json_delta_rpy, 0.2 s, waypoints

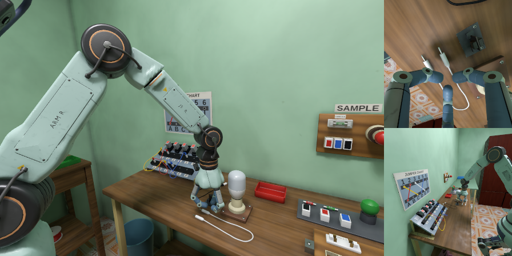R 372 -238 37, 1 0 -100, 51 -86 1, 18, tips 0 -17 133, 15 8 133, -15 8 133. Base. Camera -100 -491 418, 82 55 -19, 55 -84 -5

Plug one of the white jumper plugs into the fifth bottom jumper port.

{"arm": {"position": {"x": -0.2, "y": -1.0, "z": -19.0}, "thumb": {"thumb_x": 0.0, "thumb_y": 0.0, "thumb_z": -0.1}, "index": {"index_x": 0.3, "index_y": 0.1, "index_z": 0.2}, "middle": {"middle_x": 0.0, "middle_y": -0.1, "middle_z": 0.4}}, "base": {"forward": 0.1, "left": 0.0, "turn_left": 0.0}}
